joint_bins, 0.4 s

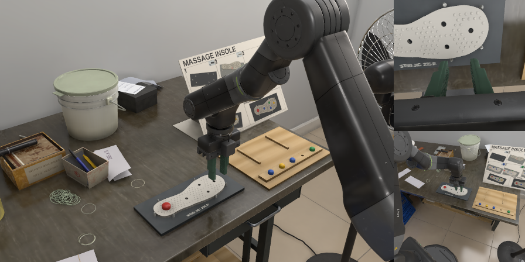R joints -16 49 76 0 54 -2, 616 88 831, 0 1 -100, 30 -96 -1, 30. Torso joints 405. Base. Camera -169 473 1473, 80 -33 -51, -38 -93 0

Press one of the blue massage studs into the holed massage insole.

161 129 127 128 129 95 70 128 128 128 128
